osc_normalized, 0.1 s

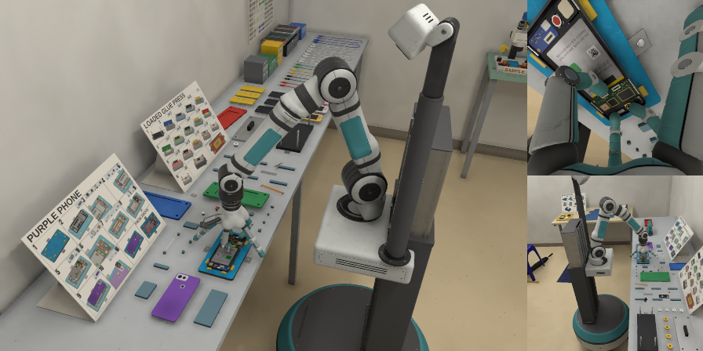R 433 165 17, 0 0 -100, -4 -100 0, 44, tips 0 -30 132, 113 -36 129, 18 24 133, -18 24 132, -112 -37 130. Base. Camera 33 1184 1033, 23 -79 -57, -96 -29 1

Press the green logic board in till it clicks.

[0.001, 0.000, 0.007, 0.000, 0.000, 0.000, 0.44, 0.000, 0.000, 0.000, 0.000, 0.000, 0.000, 0.000, 0.000, 0.000, 0.000, 0.000, 0.000, 0.000, 0.000, 0.000, 0.000, 0.000, 0.000]
